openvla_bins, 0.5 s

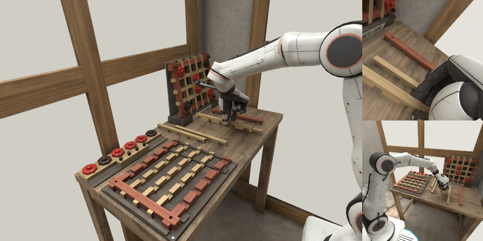R 224 1 989, 5 89 45, 61 -38 70, 12, tips 21 50 176, 34 83 177, 9 83 178, -14 59 80, -31 59 73. Base. Camera 524, -6 -90 -44

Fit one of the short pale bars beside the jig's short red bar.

71 161 59 131 130 125 0 128 128 128 128 128 128 128 128 128 127 129 128 128 128 128 128 128 128
